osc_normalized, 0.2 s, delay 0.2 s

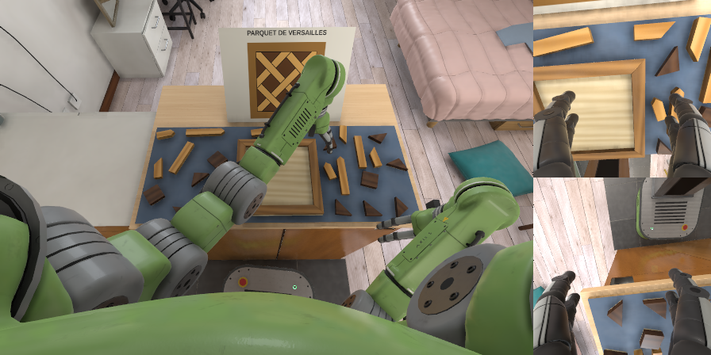R 276 -366 73, 0 0 -100, 0 100 0, 126, tips 18 -74 147, 18 74 147, -18 74 147, -18 -74 147. L 525 -76 106, 0 0 -100, 0 -100 0, 126, tips 18 74 147, 18 -74 147, -18 -74 147, -18 74 147. Base. Head 5 64. Camera 94 4 737, 43 4 -90, 9 -100 0

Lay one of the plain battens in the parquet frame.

[0.080, 0.002, -0.004, 0.000, 0.000, 0.000, -1.00, 0.000, 0.031, 0.000, 0.000, -0.031, 0.000, 0.000, -0.031, 0.000, 0.000, 0.031, 0.000, 0.022, 0.028, -0.011, 0.003, 0.003, 0.097, -1.00, 0.000, -0.031, 0.000, 0.000, 0.031, 0.000, 0.000, 0.031, 0.000, 0.000, -0.031, 0.000, 0.000, 0.000, 0.000, 0.000, 0.000]
